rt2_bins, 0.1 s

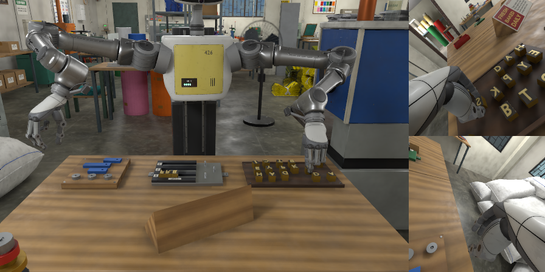R 525 -520 133, 0 0 -100, 61 -79 0, 29, tips 15 28 134, 25 73 135, 7 73 135, -11 44 72. L 607 304 32, 2 0 -100, -97 23 -2, 10, tips 15 -31 135, 17 -68 136, 7 -47 80, -11 -43 71. Base. Camera 1478 -184 478, -93 14 -34, 15 99 0

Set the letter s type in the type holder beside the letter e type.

0 128 128 128 128 128 128 184 128 128 128 128 128 128 128 128 128 128 128 128 128 128 128 128 128 128 255 128 124 127 129 132 127 128 128 127 128 128 127 128 128 128
